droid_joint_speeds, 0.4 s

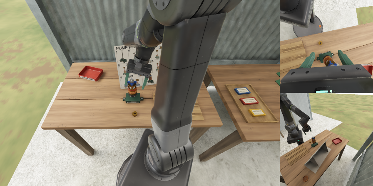R joints -47 19 101 19 69 19, 288 254 1060, -30 12 -94, -30 93 22, 79. Torso joints 508. Base. Head 26 51. Camera -101 35 1544, 56 28 -78, 44 -90 0

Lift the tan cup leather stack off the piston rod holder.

[0.44, 0.20, -0.20, 0.56, 0.15, 0.77, 0.28, 0.000, 0.000, 0.000, 0.000, 0.00, 0.00]
